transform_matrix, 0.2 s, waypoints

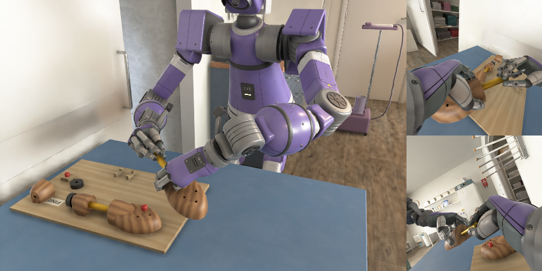R 557 -47 167, 43 84 -32, 86 -27 43, 6, tips 15 34 124, 24 50 124, 8 60 126, -10 43 56. L 595 28 138, -39 -54 -74, -86 51 8, 56, tips 16 -11 124, 24 -81 126, 7 -83 125, -10 -43 55. Base. Camera 1166 415 559, -80 -43 -41, -47 88 -1
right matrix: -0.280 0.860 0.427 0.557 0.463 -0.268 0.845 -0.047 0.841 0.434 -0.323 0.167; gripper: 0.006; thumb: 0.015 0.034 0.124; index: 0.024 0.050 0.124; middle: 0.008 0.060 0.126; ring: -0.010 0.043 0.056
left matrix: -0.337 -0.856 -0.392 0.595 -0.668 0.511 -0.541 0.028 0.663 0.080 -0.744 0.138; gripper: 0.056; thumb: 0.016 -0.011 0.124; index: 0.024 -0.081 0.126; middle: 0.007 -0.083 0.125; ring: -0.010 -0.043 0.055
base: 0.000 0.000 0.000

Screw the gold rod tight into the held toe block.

right matrix: 0.116 0.894 0.432 0.557 0.301 -0.446 0.843 -0.047 0.946 0.033 -0.321 0.166; gripper: 0.000; thumb: 0.017 0.054 0.116; index: 0.022 0.047 0.123; middle: 0.006 0.044 0.118
left matrix: -0.341 -0.854 -0.393 0.594 -0.664 0.514 -0.542 0.028 0.665 0.076 -0.743 0.140; gripper: 0.041; thumb: 0.021 -0.067 0.102; index: 0.020 -0.048 0.117; middle: 0.006 -0.054 0.116
